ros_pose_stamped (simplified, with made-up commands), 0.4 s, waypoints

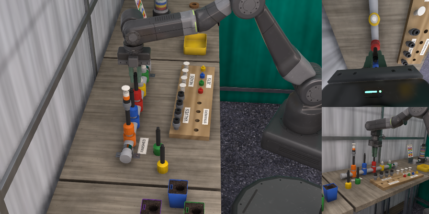R 600 314 148, 0 0 -100, -87 -49 0, 14. Base. Camera -189 1369 1063, 43 -66 -62, -84 -53 -1
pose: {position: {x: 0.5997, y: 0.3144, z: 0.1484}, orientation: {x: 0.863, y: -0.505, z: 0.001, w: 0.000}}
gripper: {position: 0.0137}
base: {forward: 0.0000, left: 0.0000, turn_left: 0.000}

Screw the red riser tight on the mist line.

pose: {position: {x: 0.5995, y: 0.3145, z: 0.1482}, orientation: {x: 0.555, y: -0.832, z: 0.000, w: 0.002}}
gripper: {position: 0.0078}
base: {forward: 0.0000, left: 0.0001, turn_left: 0.000}
